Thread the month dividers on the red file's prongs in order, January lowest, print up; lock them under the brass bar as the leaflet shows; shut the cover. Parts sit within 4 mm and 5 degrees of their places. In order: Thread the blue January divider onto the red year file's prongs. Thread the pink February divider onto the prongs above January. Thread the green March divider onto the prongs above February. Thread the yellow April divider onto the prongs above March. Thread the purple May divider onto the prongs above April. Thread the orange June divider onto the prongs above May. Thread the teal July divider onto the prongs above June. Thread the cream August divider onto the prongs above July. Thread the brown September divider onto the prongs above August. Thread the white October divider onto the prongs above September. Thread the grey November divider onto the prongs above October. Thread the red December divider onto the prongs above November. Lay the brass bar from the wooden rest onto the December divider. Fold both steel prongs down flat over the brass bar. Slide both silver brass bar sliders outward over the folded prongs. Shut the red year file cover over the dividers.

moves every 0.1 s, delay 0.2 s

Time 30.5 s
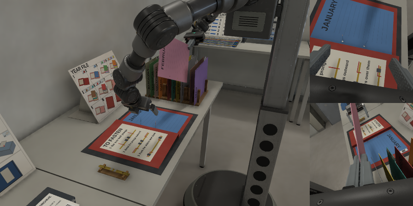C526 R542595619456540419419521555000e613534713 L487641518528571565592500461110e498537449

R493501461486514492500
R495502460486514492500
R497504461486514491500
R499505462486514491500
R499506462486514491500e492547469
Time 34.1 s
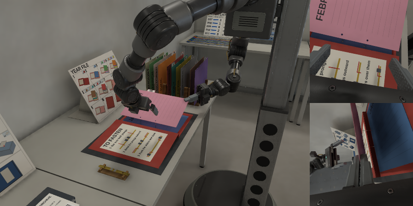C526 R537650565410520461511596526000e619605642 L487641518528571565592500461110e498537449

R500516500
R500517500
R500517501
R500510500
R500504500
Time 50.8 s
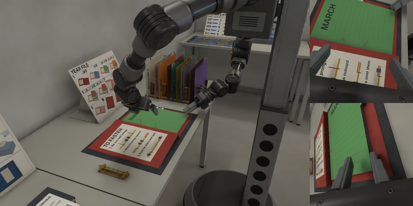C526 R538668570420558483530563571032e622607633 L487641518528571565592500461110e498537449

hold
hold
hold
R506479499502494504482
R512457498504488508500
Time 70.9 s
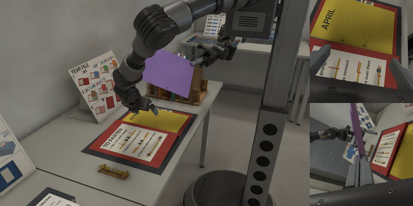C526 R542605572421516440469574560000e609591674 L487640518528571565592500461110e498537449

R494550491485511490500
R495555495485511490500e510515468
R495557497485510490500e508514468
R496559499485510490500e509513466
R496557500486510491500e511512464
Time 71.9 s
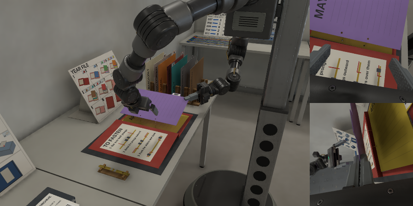C526 R537648565410520461510596524000e619605643 L487641518528571565592500461110e498537448

R500502500
R500504500
R500507500
R500509500
R500511500
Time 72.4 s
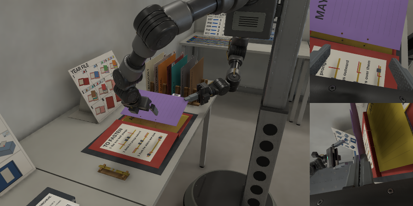C526 R537649565410520461511596525000e619605643 L487641518528571565592500461110e498537448

R500512500
R500514500
R500514500
R500515500
R500514500
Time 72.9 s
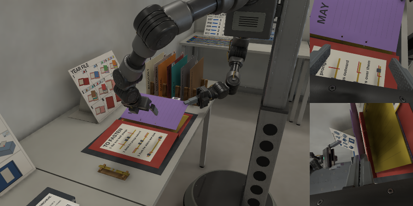C526 R536655565410520461510596525000e619606639 L487640518528571565592500461110e498537448

R500509500
hold
hold
hold
hold
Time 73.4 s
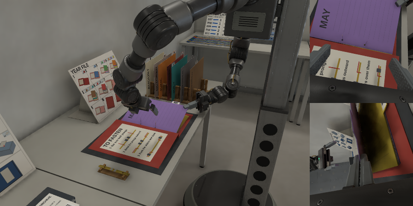C526 R536660565410520461511596525000e619607636 L487640518528571565592500461110e498537448

hold
hold
R500500500500499500532
hold
hold
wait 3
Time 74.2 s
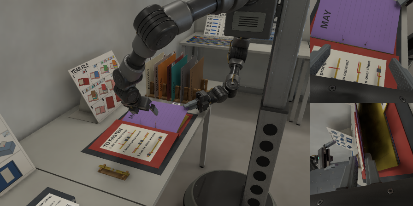C526 R536660565411520460511596525022e619606636 L487641518528571565592500461110e498537448

R500500500501500500500
R500504500506500497500
R499508499513500494500e493499503
R500510500517500493500e492498503
R501510501518500492500e493499502
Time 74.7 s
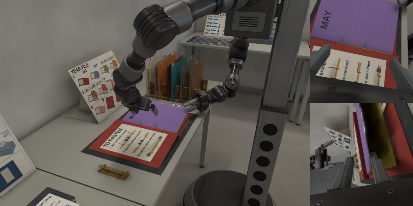C526 R536661565411524461513595530032e619606637 L487640518528571565592500461110e498537448

R502510505517500492500e496499502
R503508506517500492500e496500502
R504506508516500493500
R504504507515500493500
R503504507515500493500
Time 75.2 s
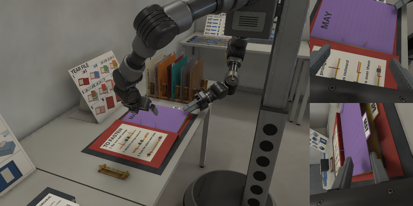C526 R537666567415545472524579556032e616606638 L487641518528571565592500461110e498537449

R502505505515500493500
R502505505516501493500
R502504505515501494500e494501489
R502502503510500495500
hold
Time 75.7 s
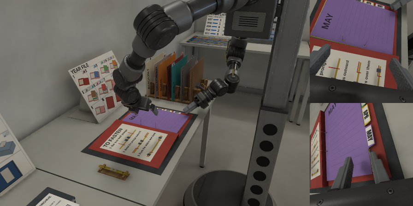C526 R538668570421560486532559574032e615606636 L487641518528571565592500461110e498537449

hold
hold
R495490499
R488482498
R474485495
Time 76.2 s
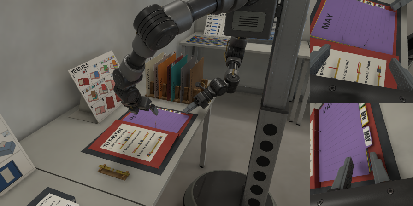C526 R539668571423563490533553578032e613606634 L487640518528571565592500461110e498537449

R462495493
R455500492e470496486
R454501492e469495486
R455501492500500500500e470494485
R455501492e471494482
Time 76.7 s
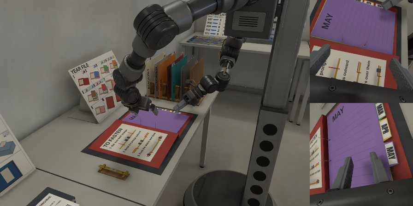C526 R523664568423563490533553578032e605605631 L487640518528571565592500461110e498537449

R456500492e471492481
R458501492500500500500e472491480
R471506494
R486510497
R497508500
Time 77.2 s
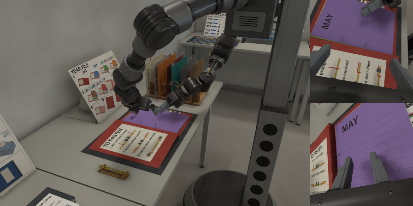C526 R501665563423563490533553578032e591602622 L487640518528571565592500461110e498537449

hold
hold
R500500500
hold
hold
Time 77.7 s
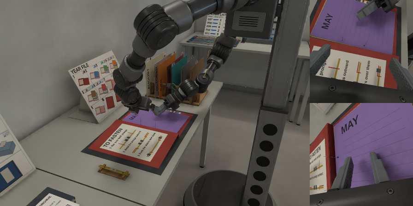C526 R499667563423563490533553578032e588601618 L487640518528571565592500461110e498537449

hold
R501500500
R500501501
R500502500
hold
hold
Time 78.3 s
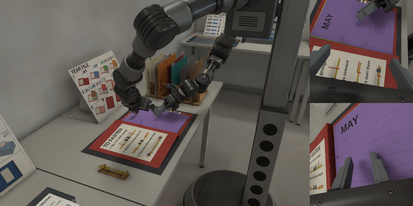C526 R499668563423563490533553578032e588601618 L487640518528571565592500461110e498537449

R501501500
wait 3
R500500500
R499501501
hold
R498500501
R497500501
hold
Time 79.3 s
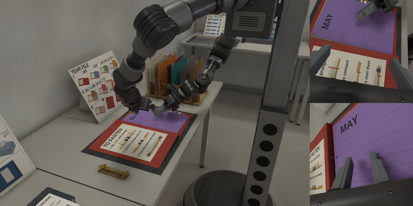C526 R499668563423563490533553578032e588601618 L487640518528571565592500461110e498537449

R499501501
hold
hold
R505492500
R513485501
R527487504
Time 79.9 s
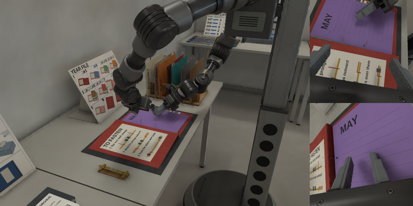C526 R499668563423563490533553578032e588601618 L487640518528571565592500461110e498537449

R539495507
R547500509e528508521
R548501509e528506520
R548502509e529506518
R547502509e530505514
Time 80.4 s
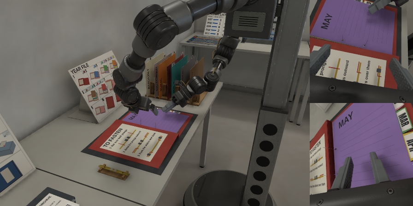C526 R512664565423563490533553578032e597604626 L487640518528571565592500461110e498537449

R547502509e531504513
R545501508e529502511
R530501505
hold
R500500501
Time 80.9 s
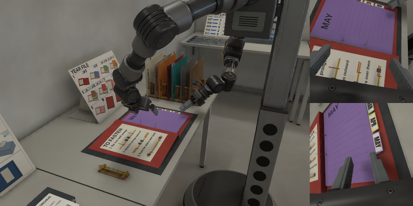C526 R536665570423563490533553578032e611606634 L487640518528571565592500461110e498537449

hold
hold
R496478494500492502482
R491456488500485505500
R488442487500481506500e478490535
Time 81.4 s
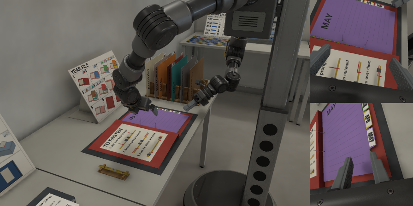C526 R538665571423563490533553578032e613606635 L487641518528571565592500461110e498537449

R489441487500480506500e474488535
R490439490501480506500e472485535
R492440493502480506500e473482535
R494441500503480507500e472476541
R497446508503481508500e471470546
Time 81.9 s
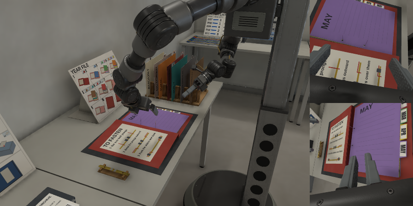C526 R534640565424557468505554584014e604601649 L487641518528571565592500461110e498538449

R498451520504481508500
R499458530506481508500
R500467541507482508500
R502473549507482508500
R502482555507483507500e501431562
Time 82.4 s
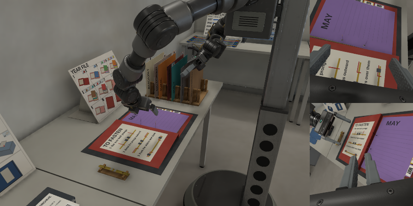C526 R532614571431550448471547584014e590585672 L487641518528571565592500461110e498537449

R501488558508484506500e509432554
R499494560508485504500e516437545
R498499559508486503500e521445536
R497502561508487502500e522451529
R497504560508487502500e522459522
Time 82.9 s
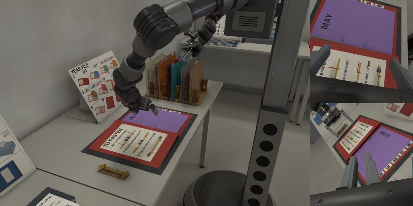C526 R532605596441550437444531577014e591555700 L487640518528571565592500461110e498537449

R498505560508488501500e520465517
R498505560507489501500e517471512
R498505560507489501500e514472510
R498505560508489501500
R499504560508489500500
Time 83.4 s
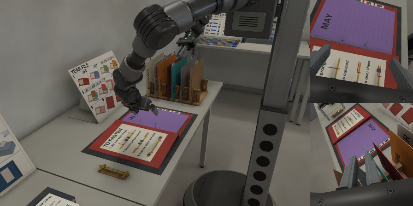C526 R531607623451556433429520568014e602535711 L487641518528571565592500461110e498538449

R501503559508490499500
R501502560507490500500
R502502559507490500500
R503502560508490500500e492484501
R504502560508490499500e488484499
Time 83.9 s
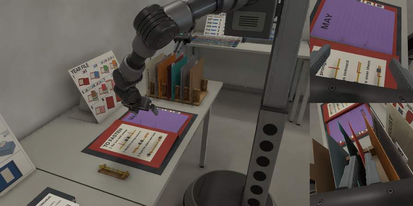C526 R530609655464564432417511555014e606525714 L487640518528571565592500461110e498537449

R504503559508490499500e483487498
R504503557508491499500
R503502538506494500500
hold
hold
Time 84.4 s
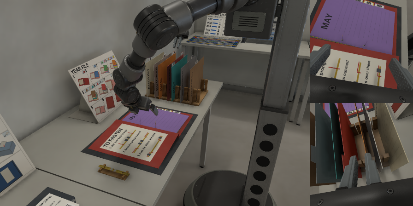C526 R531610685475573436409506541014e600519713 L487641518528571565592500461110e498538448

hold
hold
hold
R499501500
hold
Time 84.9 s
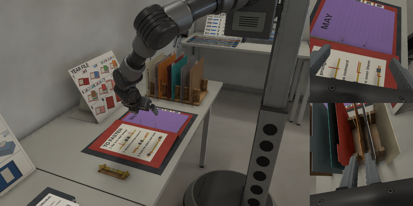C526 R532610688477574437408504539014e599518713 L487640518528571565592500461110e498537448

R500501500
hold
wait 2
R497517493
R495533486500500499500
R495540483
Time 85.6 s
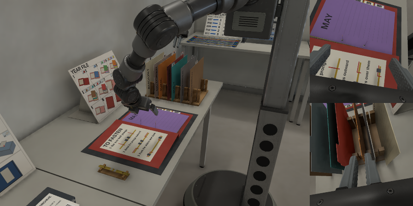C526 R531610689477574437408504539014e599518713 L487640518528571565592500461110e498537448

R496532488
R498520493
hold
hold
hold
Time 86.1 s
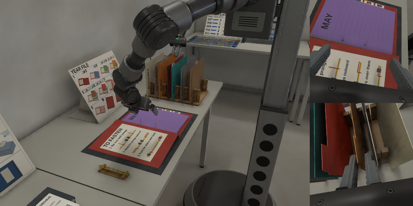C526 R529625683478574437408506539014e593528710 L487641518528571565592500461110e498537448

hold
hold
hold
hold
R501499500
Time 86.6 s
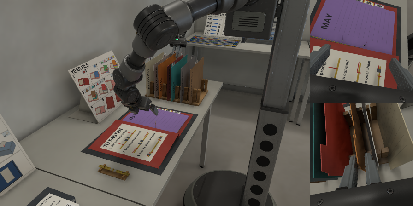C526 R530625683477574437408505539014e593528710 L487640518528571565592500461110e498537448

hold
hold
hold
R500500500500500500486
hold
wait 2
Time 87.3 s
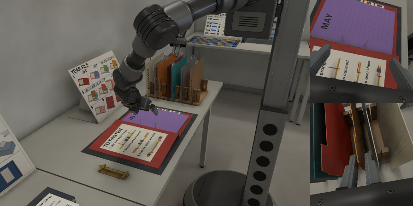C526 R530625683477574437408505539013e593528710 L487641518528571565592500461110e498537448

hold
hold
R498490494499500501500
R493472484497500502500
R487461472495500504500
R482461460491500505500
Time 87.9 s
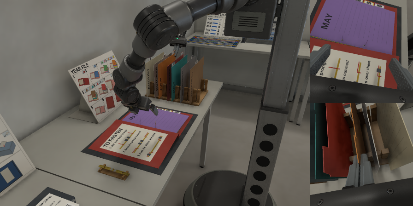C526 R529623681477574437408505539001e594528710 L487641518528571565592500461110e498538448

R478468453489501505500
R476471450487501505500e495505498
R474472451487502504500e492508497
R473474450486504503500e491511495
R472477450486507501500e491516494
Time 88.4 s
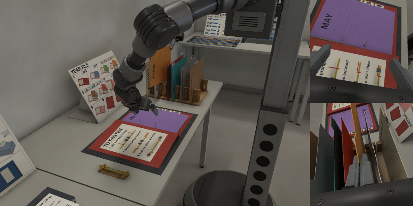C526 R520606660471561426408504540001e596525711 L487640518528571565592500461110e498537448

R471480451485510500500e490519493
R472484452485512498500
R475488455486514496500
R480492457487515494500
R486497458487516493500
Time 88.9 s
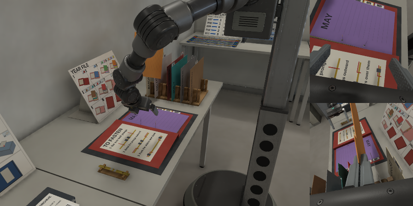C526 R506596636459543419415515551001e591533708 L487641518528571565592500461110e498538449

R492499457487515492500
R499502456487515492500e496527488
R504504456488515492500
R509507454488515492500
R512507454488514491500
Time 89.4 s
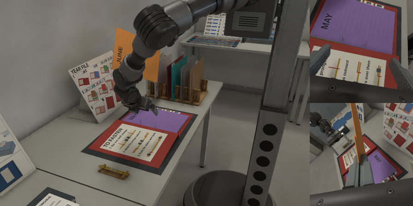C526 R502595615444533424434538565001e588546703 L487640518528571565592500461110e498537449

R515508454487514491500
R517509454487514491500
R519511454488514491500e502543470
R519512454488513491500
R519513454487513492500
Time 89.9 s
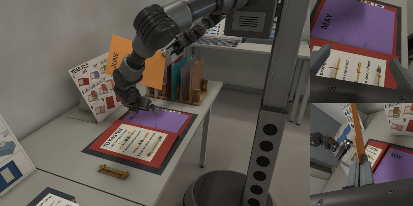C526 R509599593431528434459561568001e588564694 L487641518528571565592500461110e498537449

R519516457487513492500
R520519460487513492500
R521526466486513492500e528543450
R521534472485513493500e533537452
R522542480485512494500e536530458
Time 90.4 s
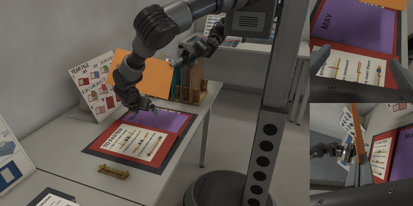C526 R518607572421527445485579560001e594587673 L487641518528571565592500461110e498537449

R521548488486511495500e536523466
R522552495486510496500e534518471
R522553499486509497500e531513473
R522554500487509497500e528511473
R522553501488508497500
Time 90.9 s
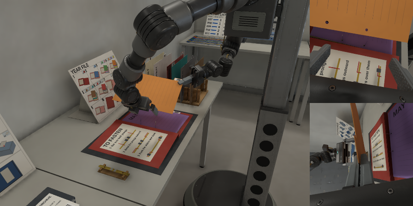C526 R529629565414523455503592539001e611601654 L487641518528571565592500461110e498537449

R518542501491506498500
R510522500495503499500
hold
hold
R500500501
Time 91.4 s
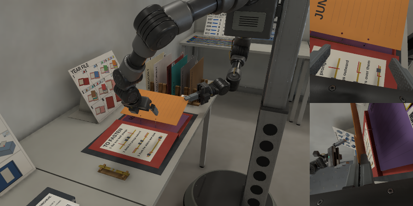C526 R537648565410519460510597524001e623605642 L487640518528571565592500461110e498537449

hold
R500503501
R500506502500501500500
R500508502
R500509501
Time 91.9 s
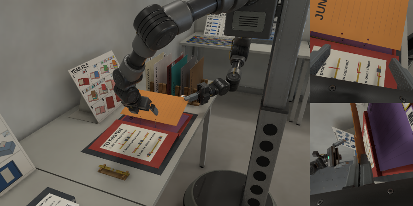C526 R537649565410519460510597524001e623605642 L487640518528571565592500461110e498537449

R500511500
R500513500
R500514500
R500514500
R500514500
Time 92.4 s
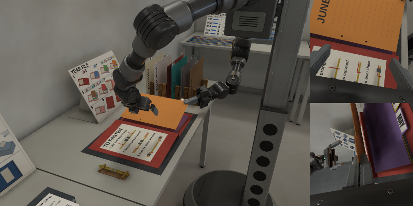C526 R537655566410519461510597524001e623606639 L487641518528571565592500461110e498537449

R500513501
R500508501
R500503500
hold
hold
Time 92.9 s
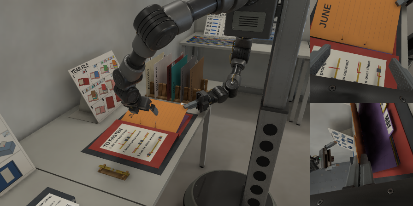C526 R537660566410519461510597524001e623607635 L487640518528571565592500461110e498537449

hold
R500500501500500500531
hold
hold
hold
hold
